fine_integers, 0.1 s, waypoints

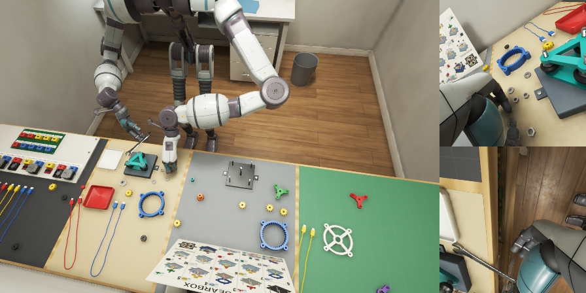R 476 -137 2, 46 89 -6, -3 -5 -100, 84, tips 21 6 153, 30 110 154, 6 110 155. L 618 87 3, -1 0 -100, -99 -17 1, 18, tips 24 -31 133, 25 -85 135, 9 -54 93. Base. Camera 1069 439 984, -51 -13 -85, -18 98 -4
47607,-13682,170,-15958,3860,-3657,8408,2137,571,15347,3008,11037,15435,562,11001,15475,61812,8716,298,23974,-20253,-175,1759,2396,-3139,13335,2541,-8474,13521,871,-5403,9305,0,0,0

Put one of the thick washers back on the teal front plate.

47662,-13753,156,-15956,3859,-3659,8526,2141,582,15348,3005,11050,15435,564,11014,15478,61812,8716,-702,23983,-20251,-172,1732,2418,-3071,13342,2564,-8460,13516,874,-5395,9187,-20,19,-2
